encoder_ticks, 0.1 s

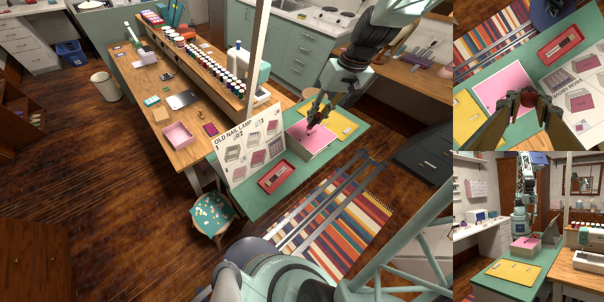R joints -12 27 113 0 40 166, 688 143 1068, 0 1 -100, -43 90 1, 31. Torso joints 149. Base. Camera 41 245 1565, 48 27 -83, 50 -87 0
1910,2356,3329,2054,2508,3941,31,149,0,0,2048

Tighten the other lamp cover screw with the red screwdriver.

1909,2356,3331,2050,2505,3942,0,149,0,0,2048
